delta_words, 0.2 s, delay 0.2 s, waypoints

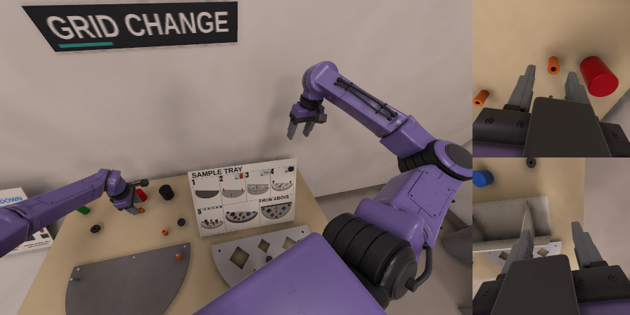R 241 403 477, 0 100 0, 97 0 25, 58. L -440 671 302, 0 100 0, -29 0 96, 46. Base. Camera 733, 0 75 66, 100 0 0

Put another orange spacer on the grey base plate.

L left 2 down 38 away 4 tipaway 0 B500500501
